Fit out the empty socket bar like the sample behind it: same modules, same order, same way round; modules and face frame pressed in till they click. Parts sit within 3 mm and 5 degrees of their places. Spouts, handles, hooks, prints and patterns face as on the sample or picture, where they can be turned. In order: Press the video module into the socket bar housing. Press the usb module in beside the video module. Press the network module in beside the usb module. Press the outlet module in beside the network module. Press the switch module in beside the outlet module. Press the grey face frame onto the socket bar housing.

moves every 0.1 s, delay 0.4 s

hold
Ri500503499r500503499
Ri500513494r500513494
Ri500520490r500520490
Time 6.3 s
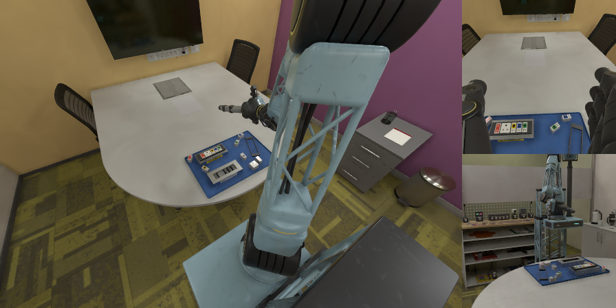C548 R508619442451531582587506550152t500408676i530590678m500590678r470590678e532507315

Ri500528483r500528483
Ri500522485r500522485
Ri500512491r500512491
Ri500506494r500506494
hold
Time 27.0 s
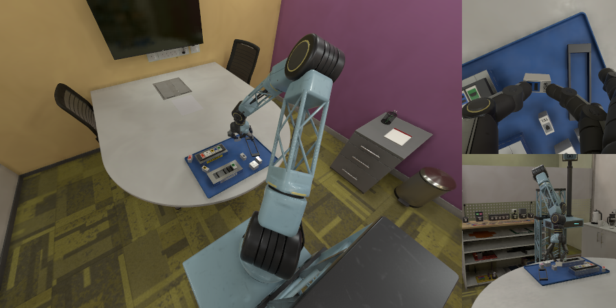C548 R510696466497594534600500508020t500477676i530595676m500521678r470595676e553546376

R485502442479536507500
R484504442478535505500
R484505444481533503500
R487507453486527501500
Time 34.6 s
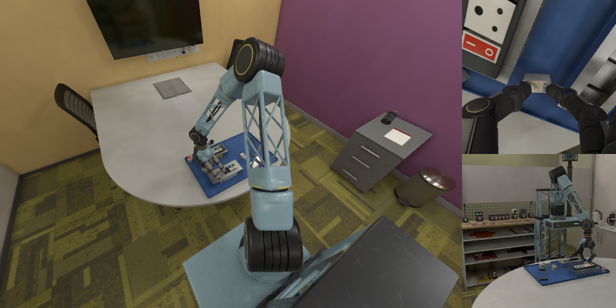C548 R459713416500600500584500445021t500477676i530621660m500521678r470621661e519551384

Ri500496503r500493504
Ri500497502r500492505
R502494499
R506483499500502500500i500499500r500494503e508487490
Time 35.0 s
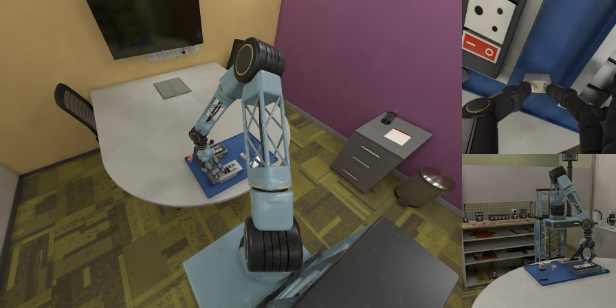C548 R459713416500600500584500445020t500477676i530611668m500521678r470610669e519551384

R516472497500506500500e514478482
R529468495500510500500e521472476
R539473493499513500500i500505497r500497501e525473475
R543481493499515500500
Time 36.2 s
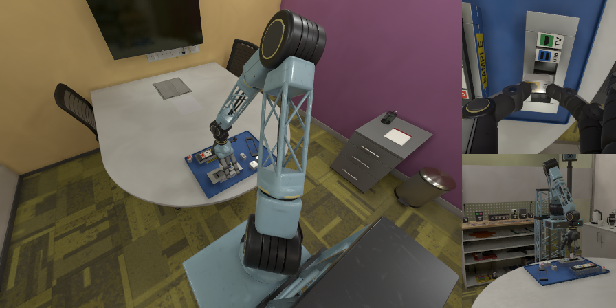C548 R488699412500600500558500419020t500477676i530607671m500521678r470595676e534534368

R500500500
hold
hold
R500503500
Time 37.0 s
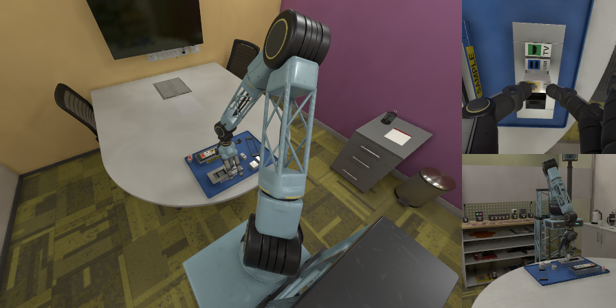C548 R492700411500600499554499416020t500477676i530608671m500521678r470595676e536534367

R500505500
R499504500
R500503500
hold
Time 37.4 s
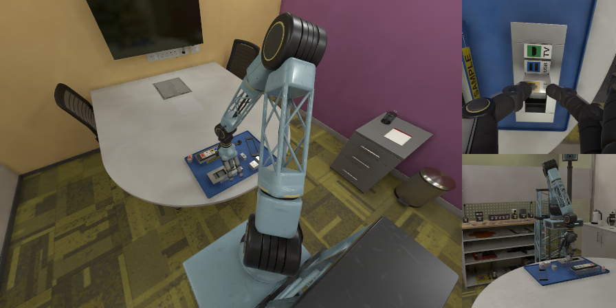C548 R493703411500600499554499416020t500477676i530608671m500521678r470595676e536535369

hold
hold
R500503499
R500507499
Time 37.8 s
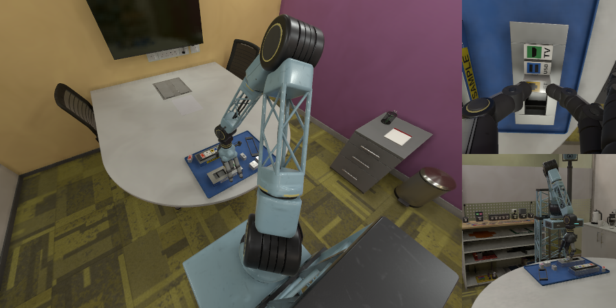C548 R493705411500600499554499416020t500477676i530608671m500521678r470595676e535536370

R500509500
R500510499
R500511499
R500511499
R500514499
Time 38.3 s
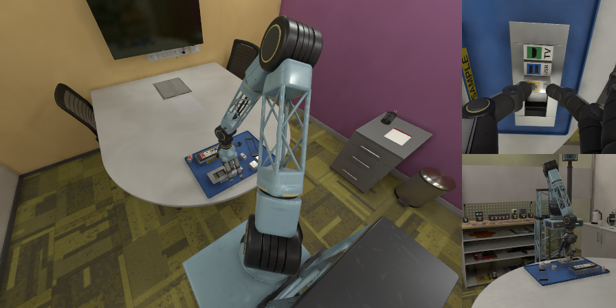C548 R492706411500600499554499416021t500477676i530608671m500521678r470595676e534537371

R500516499
hold
hold
hold
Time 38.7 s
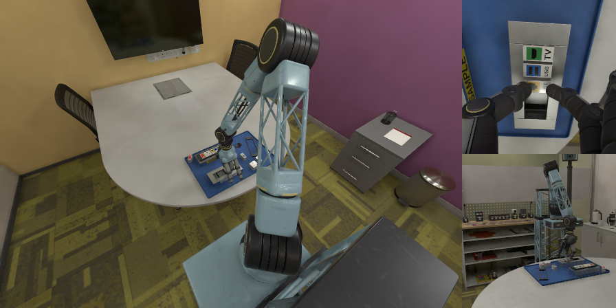C548 R492708411500600500554500416021t500477675i530608671m500521678r470595676e533538373

R500507499t500527487i500502499m500460478r500503499
R500502499t500516494i500505496m500476490r500514493
R500499499t500502499i500514489m500496498r500519490
R501496500t500497500i500513490m500504500r500522486
R504491501t500496500r500518487
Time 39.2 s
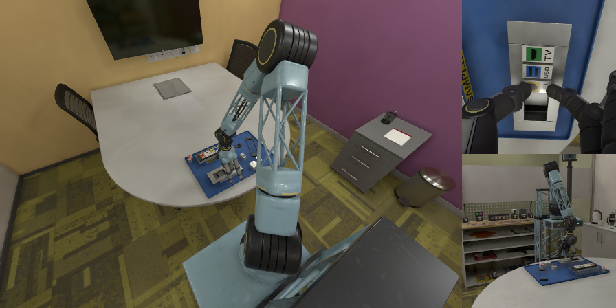C548 R492709411500600500554500416021t500477675i530608671m500521678r470595676e533539373

R511486503t500496501i500507494m500505501r500512490
R524486507500499500500t500498501i500505496m500502501
R536490511500498500500i500505496
R544496513500497500500i500505496r500501499
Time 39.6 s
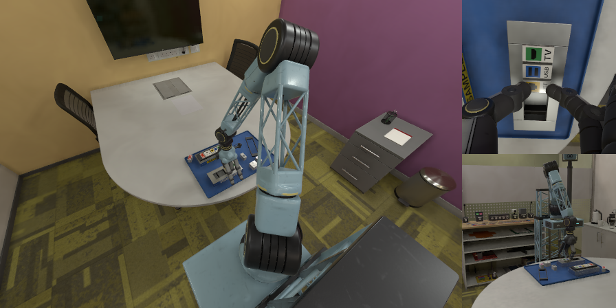C548 R493709411500600499554499416021t500476675i530612667m500521678r470610668e534538372

R547500513500496500500i500504496e531502495
R547503514500496500500i500503497
R547504515500497500500i500503497
R547505514500497500500i500505496
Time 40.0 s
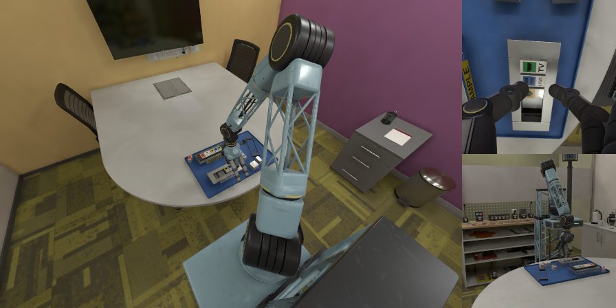C548 R501703413500600499556499417029t500473676i530620661m500525678r470624657e542536369

R546505513501497500500
R539505511501497500500i500503497
R529505508
R515503505
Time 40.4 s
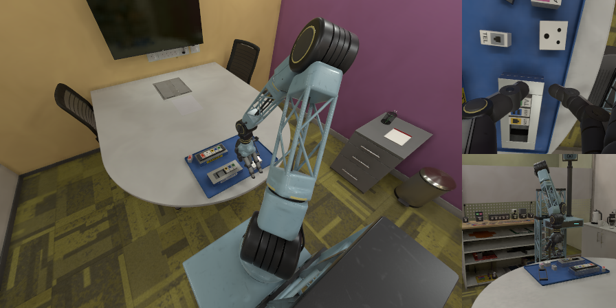C548 R520704419500600499560499420029t500473676i530621660m500525678r470624657e555538367

R505501502
hold
hold
R499506501
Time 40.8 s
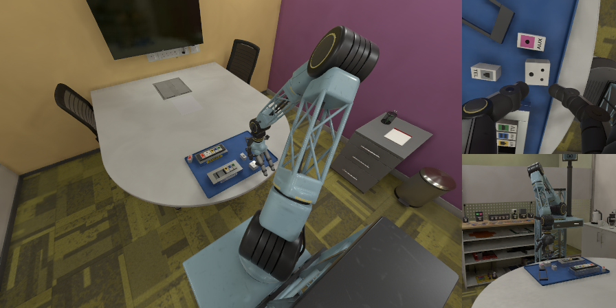C548 R536706424500600499563500422029t500473676i530625657m500525678r470624657e567542366

R498513502
R497516501
R498513501
R499509500
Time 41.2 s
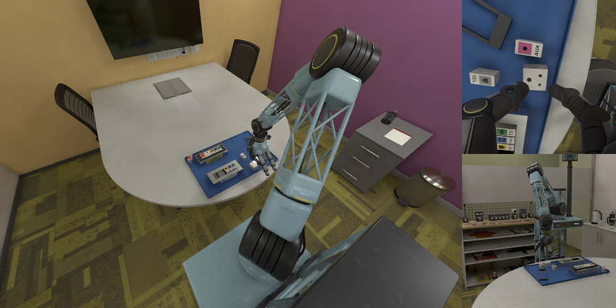C548 R538706424500600500563500422029t500473676i530625656m500525678r470624657e567542366

R500506500
R500503500
hold
hold
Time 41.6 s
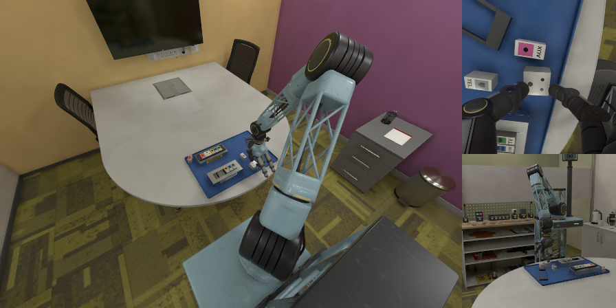C548 R537712425500600500563500422029t500473676i530625656m500525678r470624657e567545370

Rt500504500m500496500
Rt500508500m500492500
R500500500m500494500
Rm500494499
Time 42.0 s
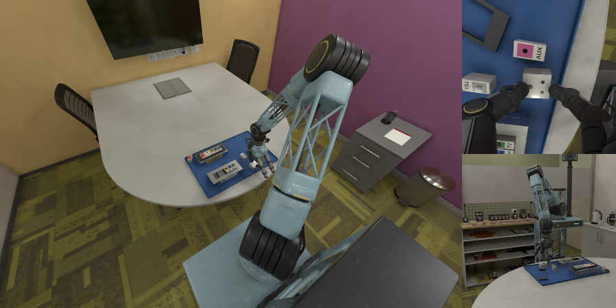C548 R537713425500600500563500422028t500473676i530625656m500525678r470624657e566546371

Rt500502499i500499501m500497499
Rt500513495i500496504m500480492r500497503
Rt500524489i500493506m500464482r500495505
Rt500532484i500493506m500453472r500493506
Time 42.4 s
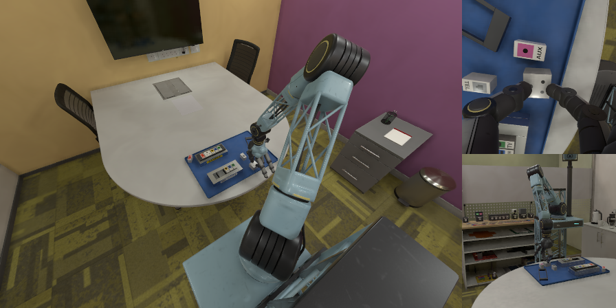C548 R537713425500600500563500422020t500477677i530625656m500521679r470624657e566546371

Ri500492506r500492506
Ri500492506r500492506
Ri500492506r500492506
Ri500492505r500492505
Ri500492505r500492505
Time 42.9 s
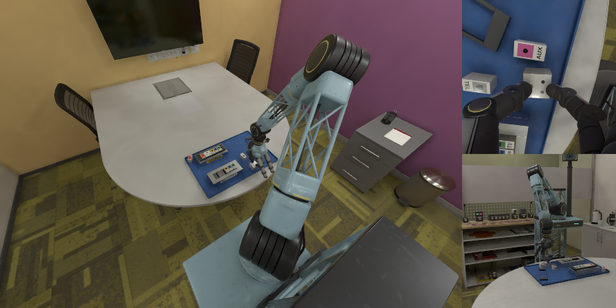C548 R537713425500600500563500422020t500477677i530619662m500521679r470619662e566546371

R497494499501500500500i500492505r500492505
R493482497504501500500i500492505r500492505
R483471493509501499500r500492505
R471465488513501500500e463460471
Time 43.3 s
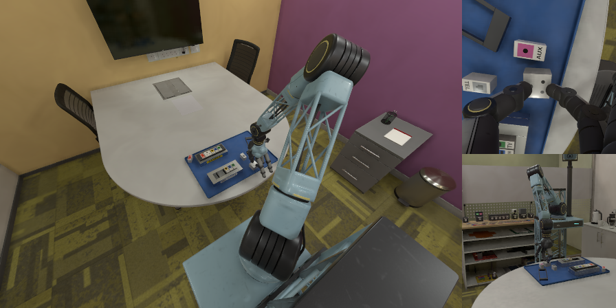C548 R537713425500600500563500422020t500477677i530610668m500521679r470611668e566546371

R463470485513502501500e463464472
R465479485511502501500e467474479
R467487487508502501500e467482486
R464493486505501502500e473489492
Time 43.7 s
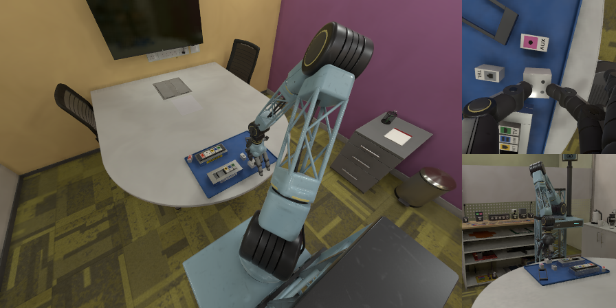C548 R532705423500600508562506422020t500477677i530600674m500521679r470600674e561539366

R460497485501502503500e478494497
R457500485496502503500e493503506
R455501486491502502500e508511514
R455503485487502500500e514518521
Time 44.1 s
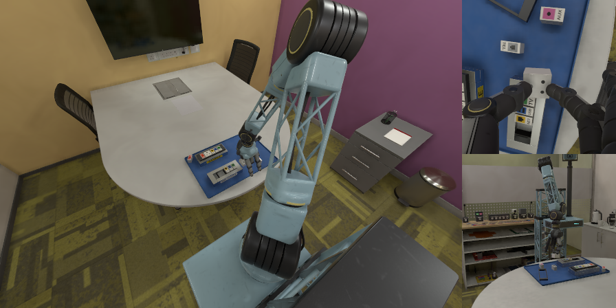C548 R520697418499598522560518422020t500477677i530600675m500521679r470598676e547528357

R456504485485502499500e509523527
R459506487487502499500e502522526
R468506490491502499500e496518522
R481506494495501499500
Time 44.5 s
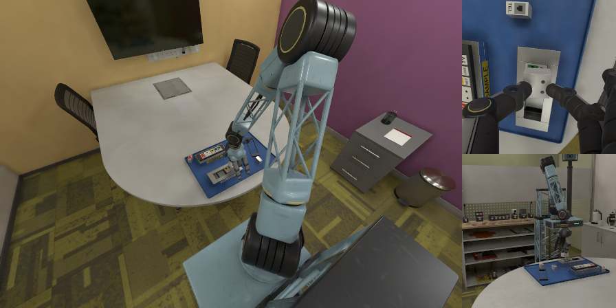C548 R501697411497599516557515419020t500477677i530600675m500521679r470598676e542528358

R492504498
R499503499
hold
R500500500
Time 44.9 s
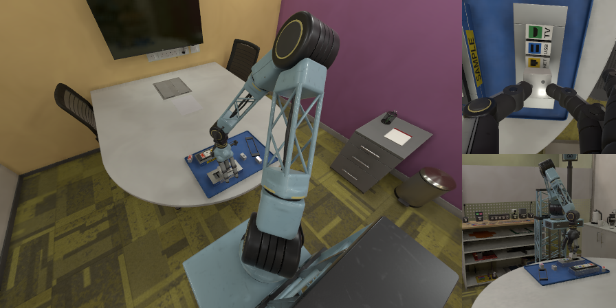C548 R486699406500600501555501416020t500477677i530600675m500521679r470598676e542535368

hold
hold
R500502500
R500505500
R500507500
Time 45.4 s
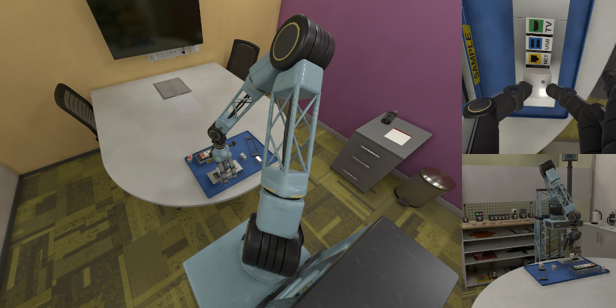C548 R485700406500600500555500416020t500477677i530600675m500521679r470598676e542537370

R500508500
R500507500
R500506500
R500505500
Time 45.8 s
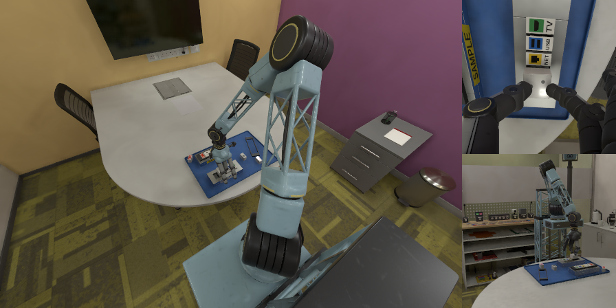C548 R485701406500600500555500416020t500477677i530600675m500521679r470598676e541538371

R500504499
hold
R500501500
R500500500
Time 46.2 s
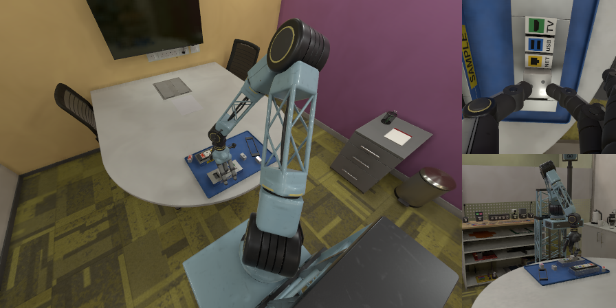C548 R485704406500600500555500416020t500477677i530600675m500521679r470598676e540539372

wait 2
R500502500
R500505500
R500508500
R500510500
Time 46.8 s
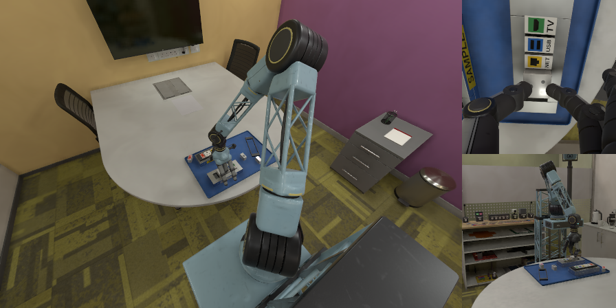C548 R485705406500600500555500416020t500477677i530600675m500521679r470598676e540540373

R500512500
R500511500
R500513500
R500516500
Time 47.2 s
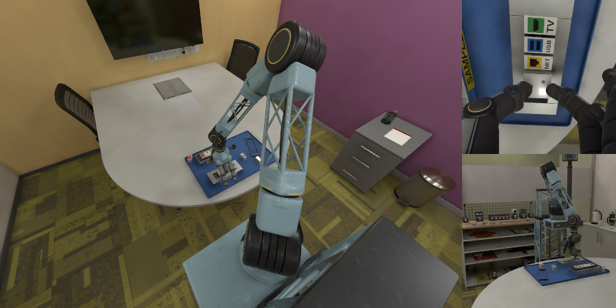C548 R485707406500600500555500416020t500477676i530600675m500521679r470598676e539540374

R500513500
R500513499
hold
hold
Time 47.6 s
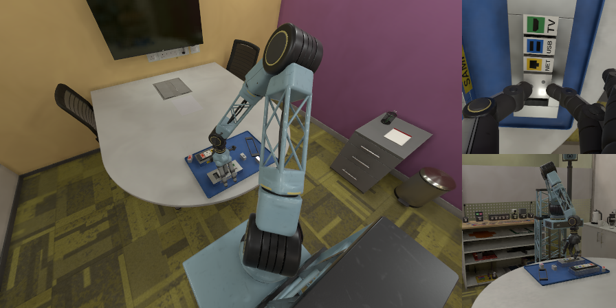C548 R485709406500600500555500416020t500477676i530600675m500521679r470598676e538542376

R500507500t500531485i500501499m500455474r500501499
R500502500t500521490i500509495m500467484r500510494
R500500500t500506497i500515491m500490495r500519488
R499496500t500497499i500522484m500503499r500518489
R495489502502501501500t500496500i500517487m500504500r500515489
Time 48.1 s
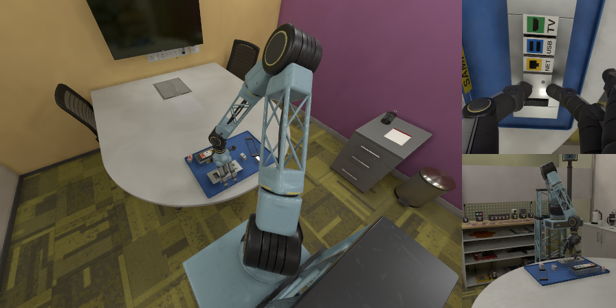C548 R484709406500600500555500416020t500477676i530600675m500521678r470598676e538542376

R489482505505503502500t500495500m500505500r500511491
R480483510509507504500t500497500i500508493m500503500
R472487516511510505500t500499500i500504496m500501500
R470492517511510506500i500502498e467488489
